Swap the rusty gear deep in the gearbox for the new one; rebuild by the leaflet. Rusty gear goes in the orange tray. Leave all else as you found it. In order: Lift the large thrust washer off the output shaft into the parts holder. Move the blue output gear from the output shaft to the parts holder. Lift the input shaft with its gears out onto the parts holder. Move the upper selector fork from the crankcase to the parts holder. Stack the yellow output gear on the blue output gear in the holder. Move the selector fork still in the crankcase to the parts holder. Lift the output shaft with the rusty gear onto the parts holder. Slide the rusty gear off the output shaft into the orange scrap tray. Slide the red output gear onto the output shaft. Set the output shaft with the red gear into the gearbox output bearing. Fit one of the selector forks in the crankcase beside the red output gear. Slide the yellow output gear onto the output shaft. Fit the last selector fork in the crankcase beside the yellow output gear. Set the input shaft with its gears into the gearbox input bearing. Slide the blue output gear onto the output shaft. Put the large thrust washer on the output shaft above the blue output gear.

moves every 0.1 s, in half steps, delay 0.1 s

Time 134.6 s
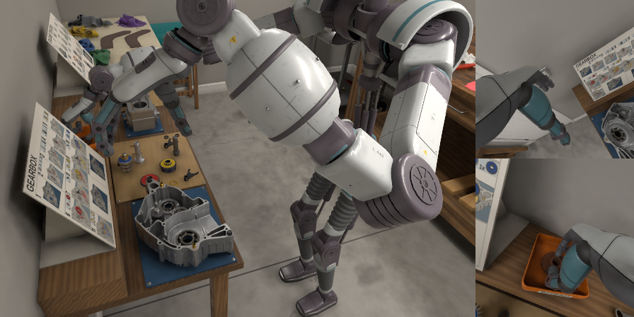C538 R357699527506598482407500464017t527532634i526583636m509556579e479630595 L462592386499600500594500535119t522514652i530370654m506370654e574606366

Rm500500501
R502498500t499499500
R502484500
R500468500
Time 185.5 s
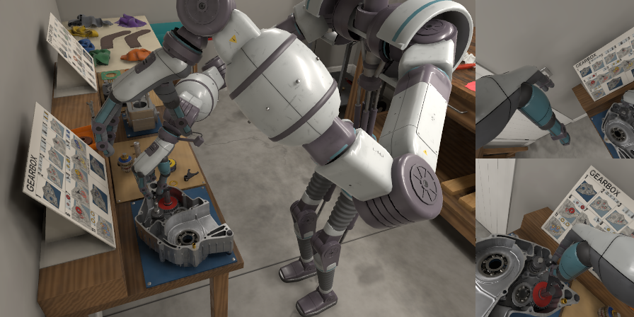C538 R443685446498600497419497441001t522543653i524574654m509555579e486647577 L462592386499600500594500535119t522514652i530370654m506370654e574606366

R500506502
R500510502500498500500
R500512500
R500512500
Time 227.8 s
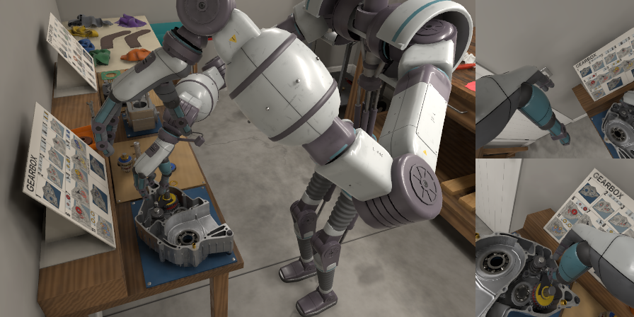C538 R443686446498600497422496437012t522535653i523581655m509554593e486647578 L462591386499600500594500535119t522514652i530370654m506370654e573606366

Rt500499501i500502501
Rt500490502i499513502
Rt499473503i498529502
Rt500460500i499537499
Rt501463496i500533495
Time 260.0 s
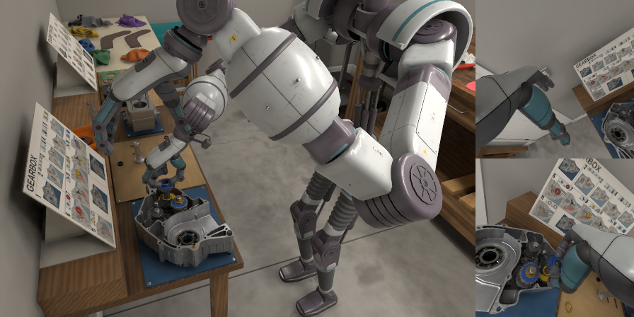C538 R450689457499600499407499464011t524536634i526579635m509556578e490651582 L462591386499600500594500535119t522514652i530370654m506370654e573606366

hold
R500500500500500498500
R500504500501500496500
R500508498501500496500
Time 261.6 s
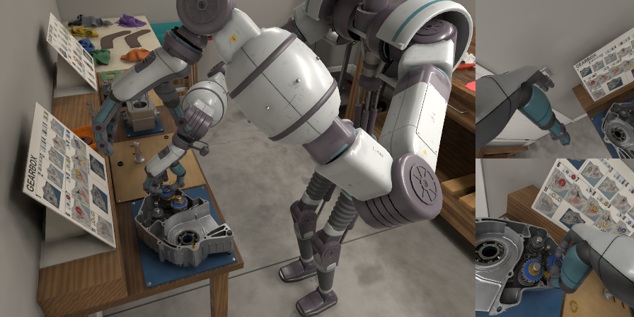C538 R449696457502600500407502464011t524536634i526579635m509556578e492654581 L462591386499600500594500535119t522514652i530370654m506370654e573606366

R500510500
R500510500
R500510500
R500510500
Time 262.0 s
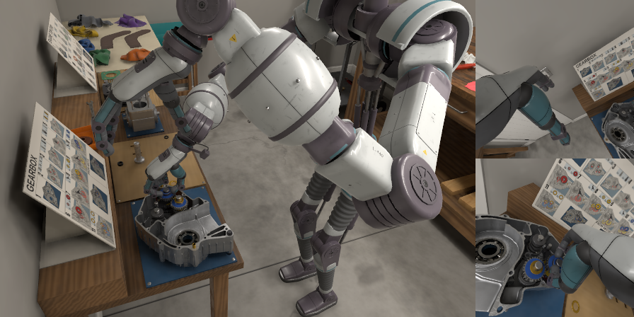C538 R450699457502600500407502464011t524536634i526579635m509556578e492655581 L462591386499600500594500535119t522514652i530370654m506370654e573606366

R500510500e500498502
R500510500
R500508500
hold
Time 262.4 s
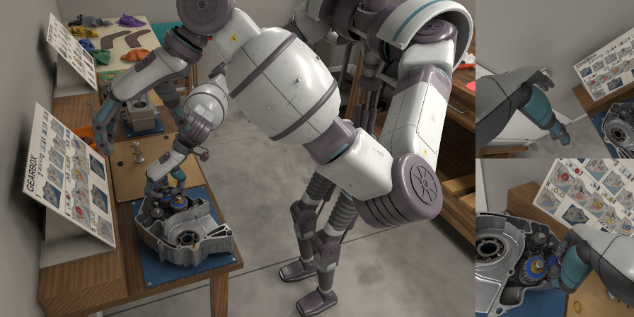C538 R449701457502600500407501464011t524536634i526578635m509556578e493655582 L462591386499600500594500535119t522514652i530370654m506370654e574606366

hold
hold
R500500500500500500500
hold
hold
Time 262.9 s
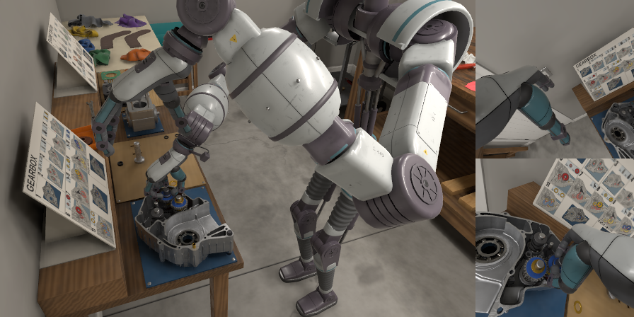C538 R449701457501600499407501464011t524536634i526578635m509556578e493655582 L462592386499600500594500535119t522514652i530370654m506370654e574606366

hold
hold
R500498500
hold
hold
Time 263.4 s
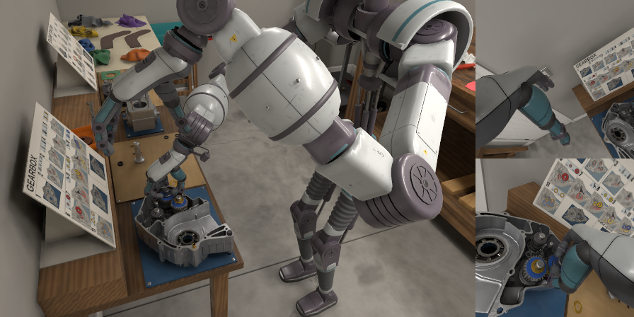C538 R450701457501600500407501464011t524536634i526578635m509556578e493655582 L462591386499600500594500535119t522514652i530370654m506370654e574606366

hold
R500500500t501511496i502490496
Rt500502499i500498499
Rt500499500i500501500
hold
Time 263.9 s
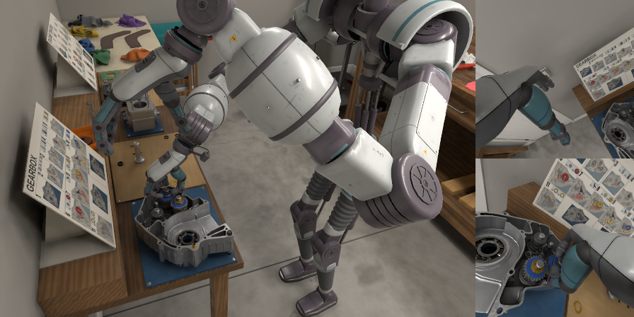C538 R449700457501600499407501464011t524535634i526579635m509556578e493655582 L462591386499600500594500535119t522514652i530370654m506370654e574606366

Rt500498500i500502500
Rt500498500
Rt500495500i499504500
Rt500497500i499504500
Rt500499500i499504500
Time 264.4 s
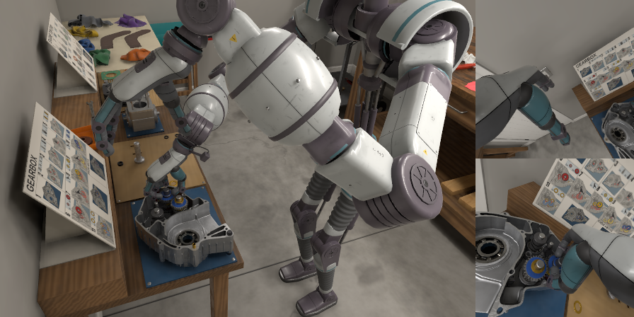C538 R449700457502600500407501464017t524531634i526582635m509556578e493655582 L462591386499600500594500535119t522514652i530370654m506370654e574606366

hold
R500496500
R500486500
R500470502m500499504
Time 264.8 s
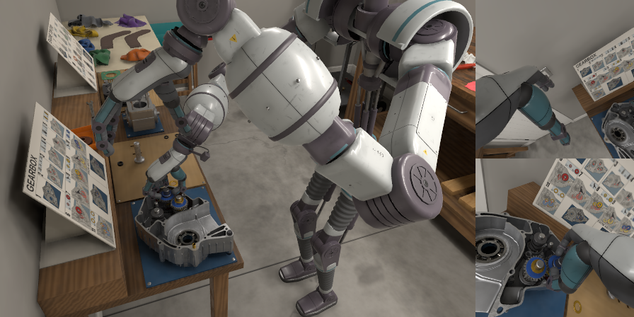C538 R450699457502600500407501464019t524531634i525585635m509556578e493655582 L462591386499600500594500535119t522514652i530370654m506370654e574606366

R499452508m500498508
R497452528t500497500i500503500m500498509
R497476562m500500508e496484558
R496504591502500500500t500498500m500501506e507488587
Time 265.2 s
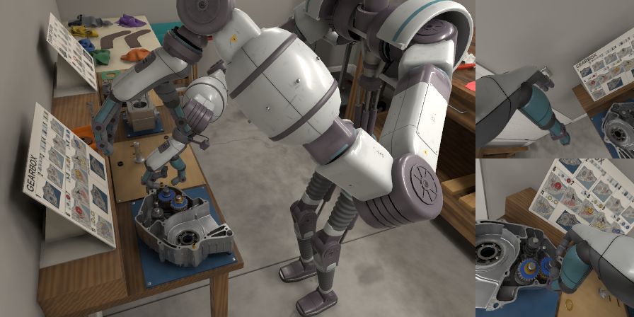C538 R449691463501600500407501464021t524529633i525587635m509553588e491652588 L462591386499600501594500535119t522514652i530370654m506370654e574606366

R492514602m500501504e515490598
R490514600e521488597
R493524596500500500500e524488592
R497534583
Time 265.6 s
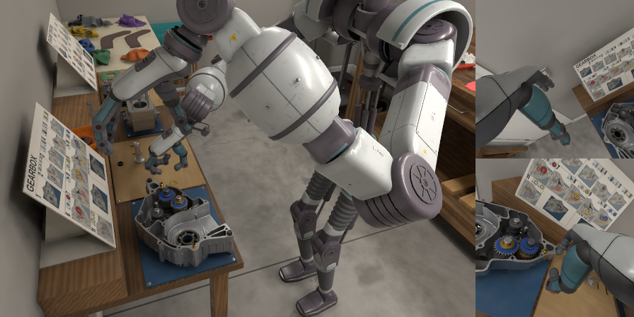C538 R448694482501600500407500464022t524528633i525588635m509554592e494650603 L462591386499600500594501535119t522514652i530370654m506370654e574606366

R496544564502500500500
R496552544
R497562526
R499566514
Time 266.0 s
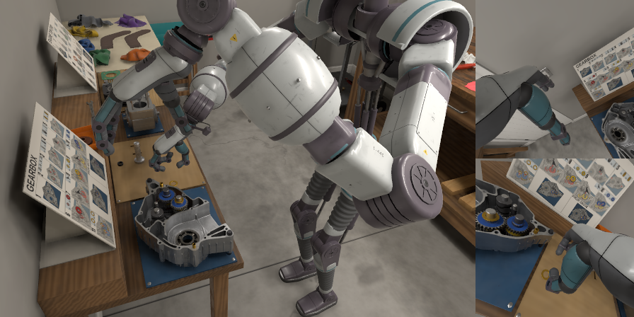C538 R447705495500600501407501464022t524528634i525588635m509554592e500651617 L462591386499600500594501535119t522514652i530370654m506370654e574606366

R501568506e516516501
R500562502e513514498
R500550500
R502536498
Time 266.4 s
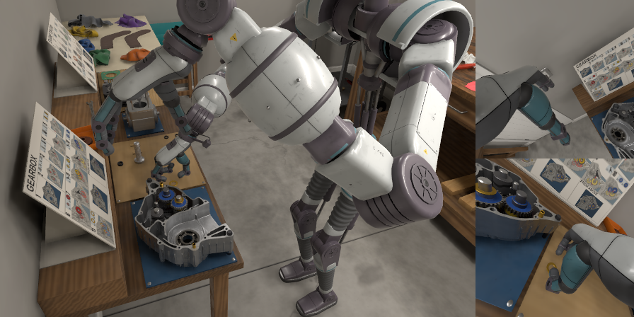C538 R447718496501600501407501464022t524528634i525588635m509554592e503654617 L462591386499600500594500535119t522514652i530370654m506370654e574606366

R498516500
hold
hold
hold
R502502500
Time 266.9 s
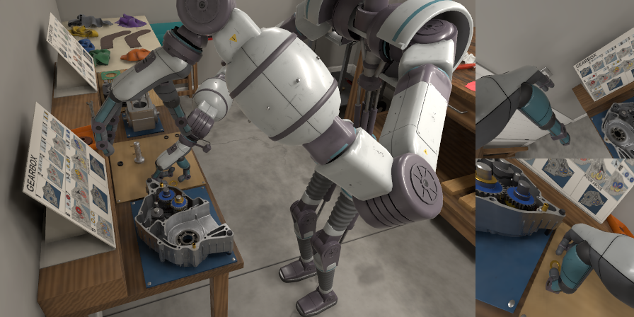C538 R447720496500600501407501464022t524528634i525588635m509554592e504655616 L462591386499600500594500535119t522514652i530370654m506370654e574606366

R501506504
R501508506498500502500
R499508504
R500508502
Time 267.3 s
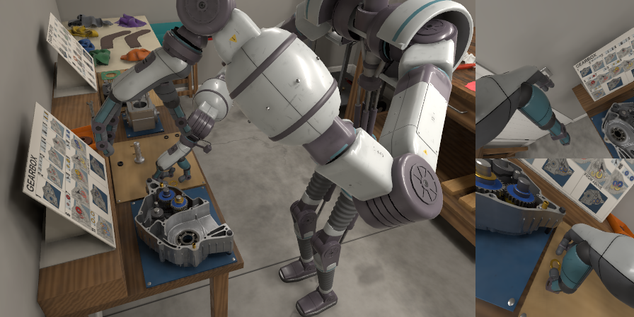C538 R447722496500600500407500464022t524528634i525588635m509554592e505655617 L462591386499600500594500535119t522514652i530370654m506370654e574606366

R500508500
R500510500
R500510500
R500508500
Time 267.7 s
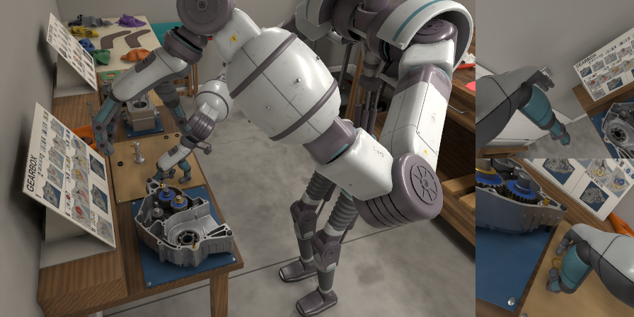C538 R447723496500600500407499464022t524528634i525587635m509554592e505656617 L462591386499600500594500535119t522514652i530370654m506370654e574606366

R500500500
hold
hold
Ri499500501
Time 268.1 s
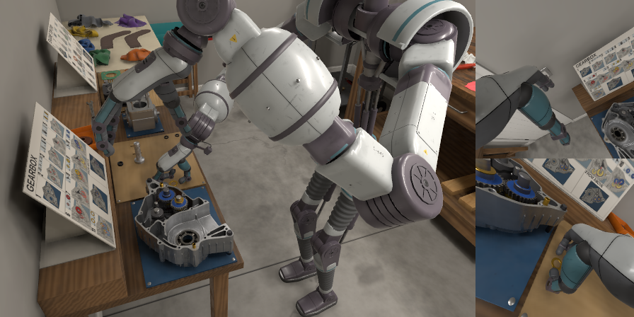C538 R447723496499600499407499464022t524528633i525587635m509554592e505656617 L462591386499600500594500535119t522514652i530370654m506370654e574606366

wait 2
R500504500
Rt500502500i500498500
Rt500506500i501495500
Rt500509500i501491500
Rt500510500i501490501
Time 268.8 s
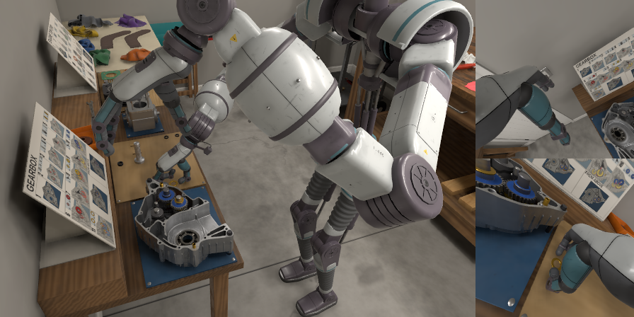C538 R447723496499600499407499464019t524531633i525585635m509554592e506656617 L462591386499600500594500535119t522514652i530370654m506370654e574606366

Rt500508500i500496501
Rt501499498i501498498m500500499
R502506502t501502496i501493496m500500496
Rt501506495i502489494
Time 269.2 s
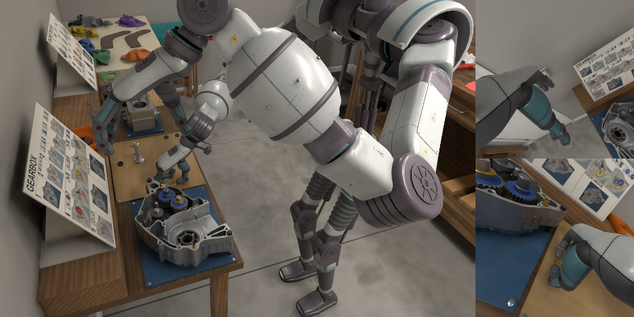C538 R447724496499600499407499464009t524537633i526579635m509554592e506656617 L462591386499600500594500535119t522514652i530370654m506370654e574606366

Rt501510496i502489496m500500496
Rt500509498i501492498m500500496
Rt500506499i500495500m500500496
Rt499494504i498507505m500500506
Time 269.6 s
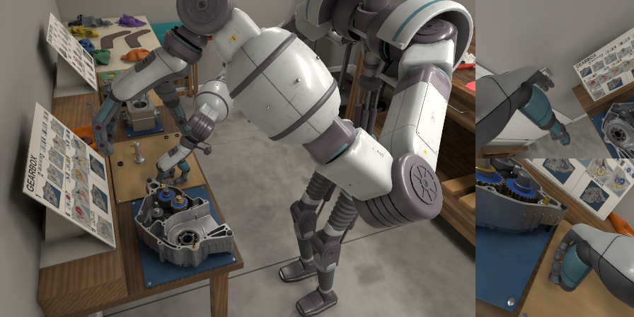C538 R447724497500600500407499464000t525547629i528566630m509554586e506656617 L462591386499600500594500535119t522514652i530370654m506370654e574606366

Rt499495504m500500504
hold
Rt500499502i500503501m500500503
Rt500497502i499504501m500500503
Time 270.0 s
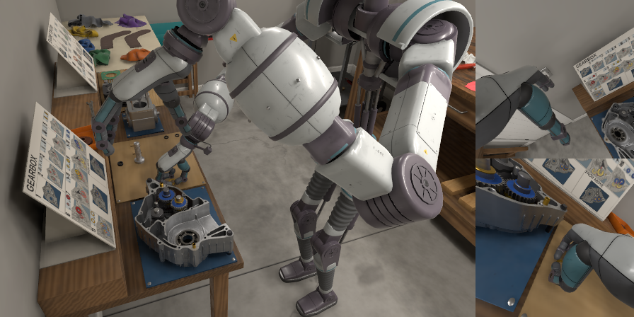C538 R447723496499600500407499464000t524543632i527573635m509554590e506656617 L462591386499600500594501535119t522514652i530370654m506370654e574606366

Rt500492502i499508501
R500502500t500486503i499509500
R500496500t500482503i498512500
R500490500t500483501i499509500
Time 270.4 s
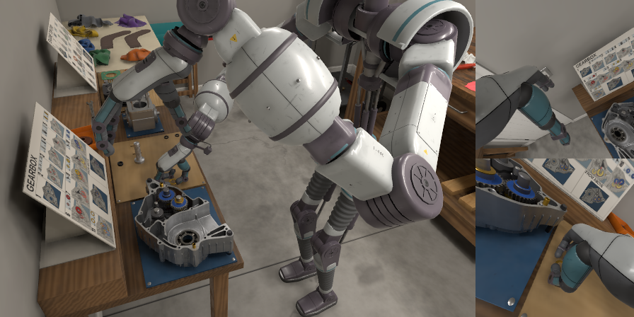C538 R447723496500600500407499464013t524535633i526582635m509554592e505656617 L462591386499600500594500535119t522514652i530370654m506370654e574606366

R500484500t500491499i499504500
R500482500t500502499
R500488500t500506500i500499500
Rt500505500
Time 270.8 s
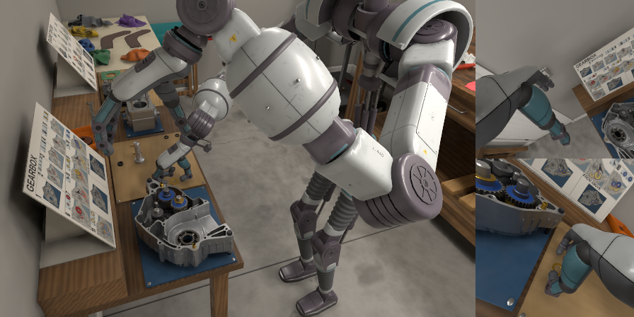C538 R447720496499600500407499464026t524525634i525589635m509554592e505655618 L462591386499600500594501535119t522514652i530370654m506370654e574606366

hold
hold
hold
R501500506500500498500
R502500511
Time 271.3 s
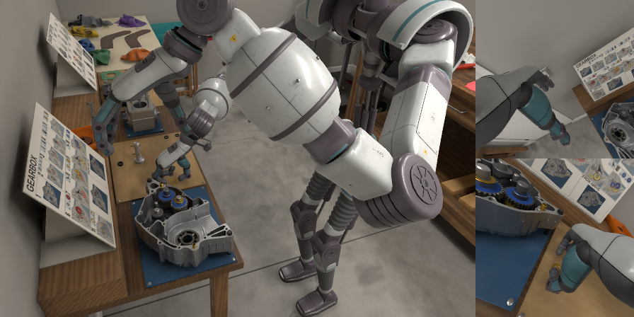C538 R447720496500600500407500464022t524528634i525588635m509554592e505655618 L462591386499600500594500535119t522514652i530370654m506370654e574606366

R501498514
R504500513
L500500500
R500500502
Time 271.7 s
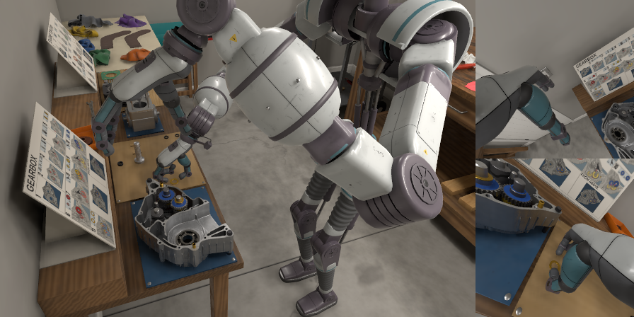C538 R448720499500600500407500464022t524528634i525588635m509554592e505654620 L462591386499600500594500535119t522514652i530370654m506370654e574606366

hold
hold
R500502500502500500500
R500504502
